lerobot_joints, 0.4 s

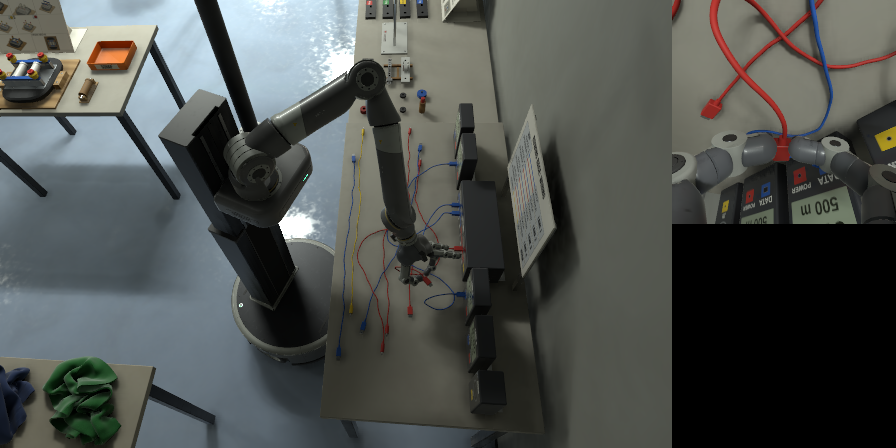R joints -57 69 -49 120 -48 -31 43, 596 52 84, 42 -14 -90, 45 89 7, 9, tips 0 -18 158, 30 126 156, 0 14 160, -30 126 156. Torso joints 912. Base. Camera 731 -588 1507, -30 42 -86, 89 45 -8
{"j1.pos": -57.0, "j2.pos": 69.2, "j3.pos": -48.9, "j4.pos": 119.7, "j5.pos": -47.9, "j6.pos": -31.5, "j7.pos": 42.6, "grip.pos": 6, "thumb_x.pos": 0.0, "thumb_y.pos": -18.4, "thumb_z.pos": 158.5, "index_x.pos": 30.3, "index_y.pos": 125.6, "index_z.pos": 155.9, "middle_x.pos": 0.0, "middle_y.pos": 13.9, "middle_z.pos": 160.2, "ring_x.pos": -30.3, "ring_y.pos": 126.0, "ring_z.pos": 155.6, "t1.pos": 911.9, "forward.pos": 0.0, "left.pos": 0.0, "turn_left.pos": 0.0}

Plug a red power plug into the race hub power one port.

{"j1.pos": -64.3, "j2.pos": 71.1, "j3.pos": -50.6, "j4.pos": 120.0, "j5.pos": -42.8, "j6.pos": -38.7, "j7.pos": 33.2, "grip.pos": 0, "thumb_x.pos": 0.0, "thumb_y.pos": -0.2, "thumb_z.pos": 146.7, "index_x.pos": 30.3, "index_y.pos": 125.1, "index_z.pos": 156.1, "middle_x.pos": 0.0, "middle_y.pos": -13.0, "middle_z.pos": 140.8, "ring_x.pos": -30.3, "ring_y.pos": 125.3, "ring_z.pos": 155.9, "t1.pos": 911.5, "forward.pos": 0.1, "left.pos": 0.0, "turn_left.pos": 0.0}
